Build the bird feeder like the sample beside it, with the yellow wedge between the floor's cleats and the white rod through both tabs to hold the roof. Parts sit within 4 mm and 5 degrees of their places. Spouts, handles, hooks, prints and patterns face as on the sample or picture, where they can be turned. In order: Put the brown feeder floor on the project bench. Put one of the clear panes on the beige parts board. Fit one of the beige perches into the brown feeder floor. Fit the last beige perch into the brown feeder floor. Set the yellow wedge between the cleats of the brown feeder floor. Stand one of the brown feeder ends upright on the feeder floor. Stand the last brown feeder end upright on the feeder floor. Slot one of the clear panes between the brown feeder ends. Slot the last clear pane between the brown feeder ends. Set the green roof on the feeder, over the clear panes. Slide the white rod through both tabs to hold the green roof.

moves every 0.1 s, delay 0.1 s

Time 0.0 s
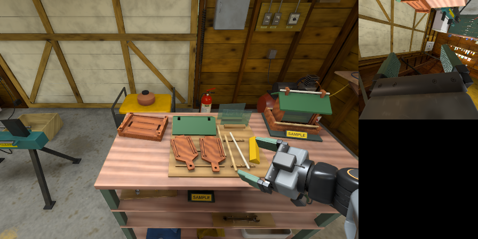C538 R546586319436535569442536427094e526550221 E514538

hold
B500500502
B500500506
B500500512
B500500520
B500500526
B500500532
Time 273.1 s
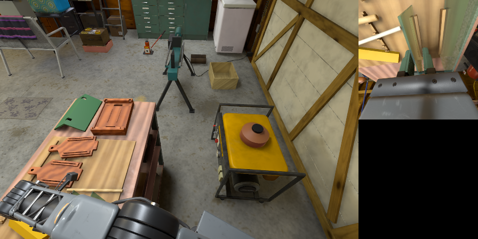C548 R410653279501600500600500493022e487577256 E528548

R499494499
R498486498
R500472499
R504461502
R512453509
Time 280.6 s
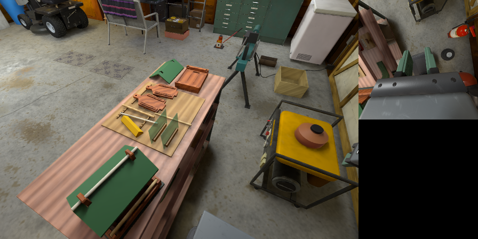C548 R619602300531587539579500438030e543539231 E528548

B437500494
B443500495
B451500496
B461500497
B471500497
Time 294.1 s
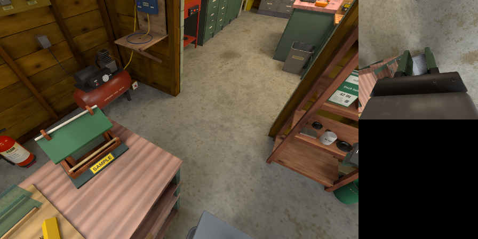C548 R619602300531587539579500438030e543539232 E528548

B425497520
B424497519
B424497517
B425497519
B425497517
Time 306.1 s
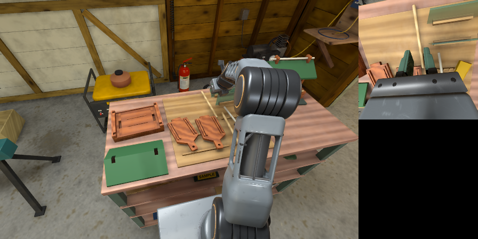C548 R546630413487586550596500526026e542552313 E488548

R500521500e500521500
R500521500e500521500
R500521500e500521500
R500520500e500521500
R500518500e500521499
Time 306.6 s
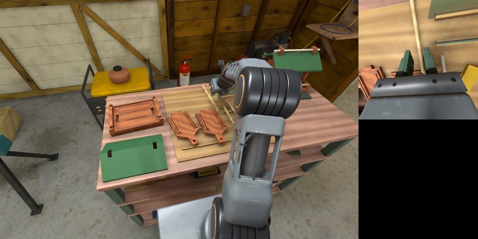C548 R546630413487586550596500526026e542552313 E488548

R500513500e500518497
hold
R500501500
hold
hold
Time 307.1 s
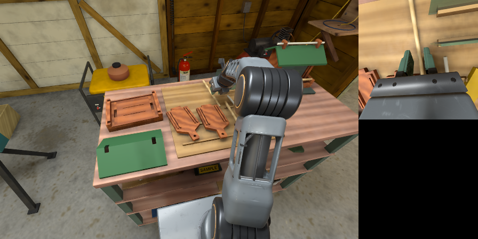C548 R546628413487586550596500526026e542551312 E488548

hold
R500505501
R499511502500501501500
R498516503
R498517504
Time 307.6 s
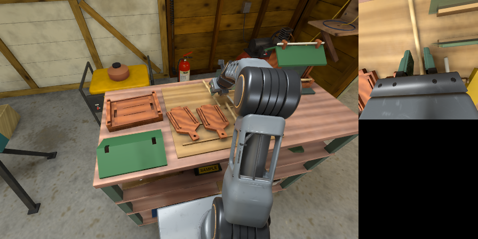C548 R546630413486586550597500526026e542552313 E488548

R499515503
R500512502
R500506501
hold
hold
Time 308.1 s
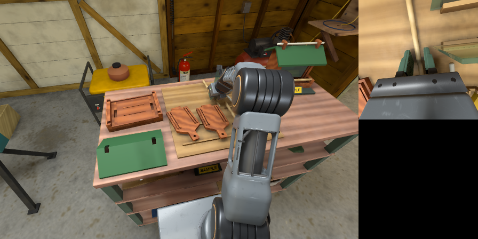C548 R546637415486586550597501526026e542555316 E488548

R500500500500500500474
hold
hold
hold
hold
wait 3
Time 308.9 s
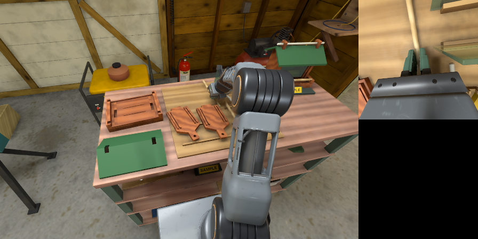C548 R546637415486586550597501526010e542555316 E488548

R500497500
R500491500
R500486500
R500484500
R500487500
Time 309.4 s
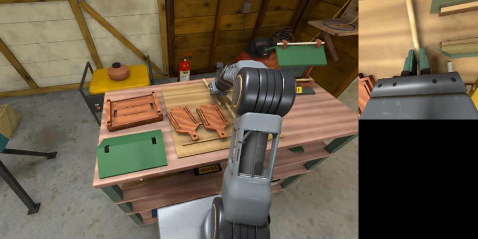C548 R546633415486586550597501525010e542554315 E488548

hold
hold
hold
hold
R498495500500499500500
R496489500500497500500
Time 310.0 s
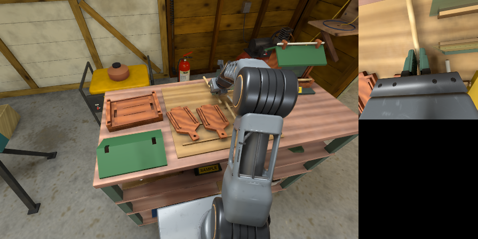C548 R546631414486586550597501526010e542553314 E488548

R488484499501493499500
R479484499502489499500
R470484498502485499500
R466485498502482499500
R464486497503481499500
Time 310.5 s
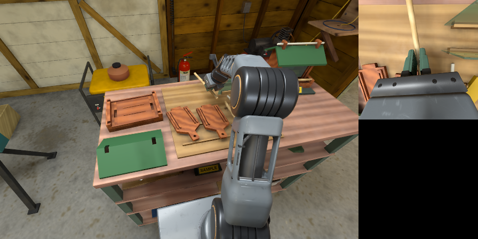C548 R535623414478585548590498543010e540551311 E488548

R462488497503481499500
R461490497503481499500
R460491497502481499500
R459492496502482499500
R459493496503482499500
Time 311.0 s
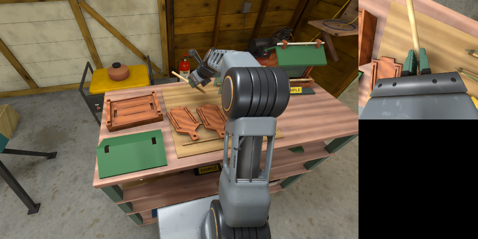C548 R515617412465583542570494571010e535550311 E488548

R459494496503481499500
R459495496503481499500
R458496496502481499500
R458498496502482498500
R459500497503482498500
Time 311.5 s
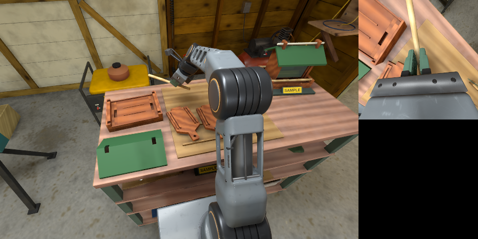C548 R493614410454583532542488590010e529552313 E488548

R459500496503482499500
R460501496502482499500
R461502496503481499500
R461504496503481499500
R462506496503482499500
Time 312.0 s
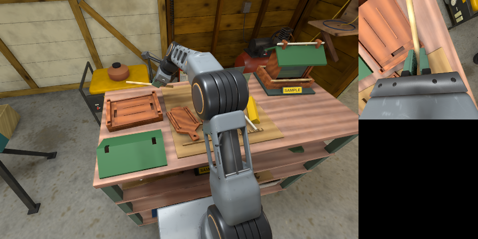C548 R472615408448583520509483598010e522557318 E488548

R463508496502482499500
R465509496502482499500
R469511497502484499500
R474513497502487500500
R483514498501492500500
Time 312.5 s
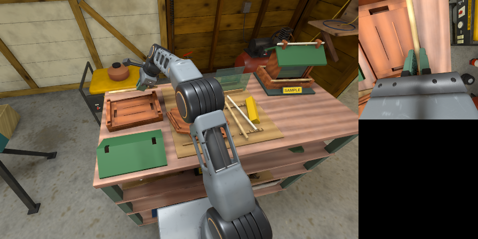C548 R454620406446584506478479595010e513567325 E488548

R493512499501496500500
R499507500
hold
hold
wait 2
R500500500
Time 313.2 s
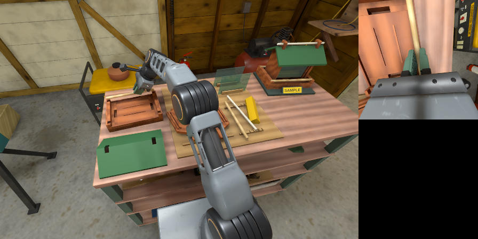C548 R451624406445584504473478594010e511571327 E488548

R500502500
R500504500
R500506500
R500506500500501500500
R500506500
R500506500
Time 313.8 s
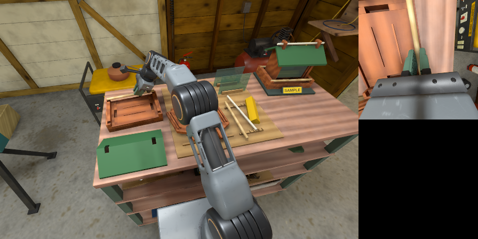C548 R451626406445584504473478594010e511571327 E488548

R500506500
R500506500
R500505500
R500503500
R500501500
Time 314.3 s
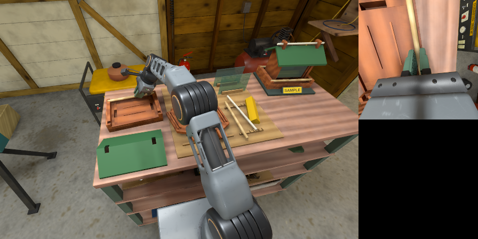C548 R451629406445584504473478594010e510572328 E488548

hold
hold
R500500500500500500512
hold
hold
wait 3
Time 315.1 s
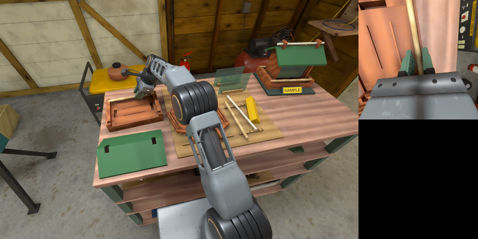C548 R451629406445584504473478594022e510572328 E488548

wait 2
R502494499
R505487498500501500504
R513479495499504500500
R522476492498508500500
R532478490498513500500
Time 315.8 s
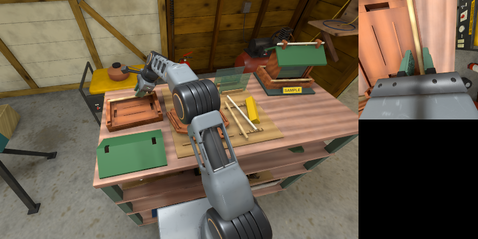C548 R453625405445584505476478595022e512568326 E488548

R539484489498517501500
R543488489497519501500
R545490489496520501500
R547493488496520500500
R548495487497519500500
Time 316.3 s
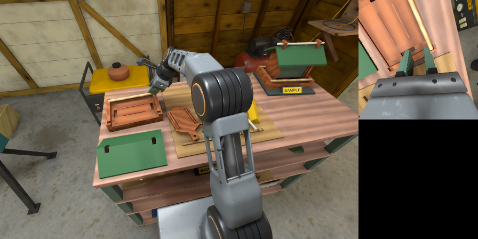C548 R473616399447583518506483598026e523553313 E488548

R549496487497519500500
R549497487497519501500
R549498487497520501500
R549499487496520500500
R549500486496519500500
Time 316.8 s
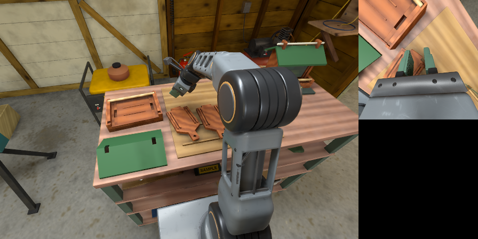C548 R499614392455584531540488591026e532544298 E488548

R550501486497519500500
R550502486497520500500
R549503486496520501500
R549504487496519501500
R548505487497519500500
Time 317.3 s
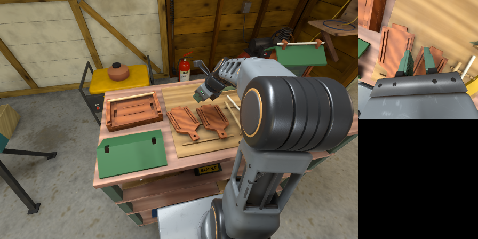C548 R525615384466585540570494571026e537540287 E488548

R548507486497520500500
R547508486497520500500
R546510487496520500500
R543511488496520501500
R540514491497518500500
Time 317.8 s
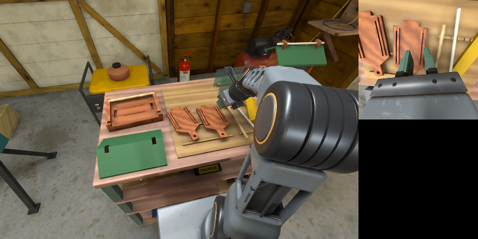C548 R549619377480587544591499542026e539539282 E488548

R534517493498515500500
R522517497498509500500
R509514501499504500500
R502509502
hold
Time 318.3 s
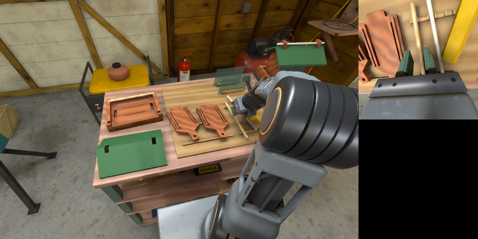C548 R564627374490589545598501521026e542540284 E488548

R500500500
hold
hold
R500502501500500498500
R500505501501500496500
R500509502502500494500
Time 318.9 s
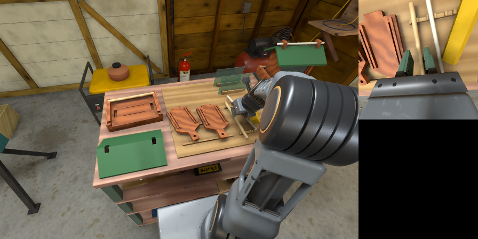C548 R564628375491589545598500521026e542540285 E488548

R500511503502500492500
R499512503501500493500
R499512502501500496500
R499511502
R499510502
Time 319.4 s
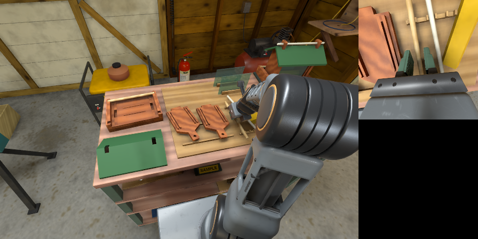C548 R564633376500588547597489521026e542541287 E488548

R500506502
hold
R500500500
R500500499500500500474
hold
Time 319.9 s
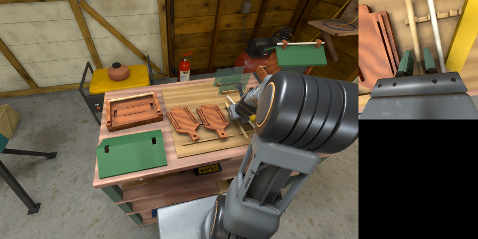C548 R563636376500588547597489521026e542541289 E488548

R500500500
hold
hold
hold
hold
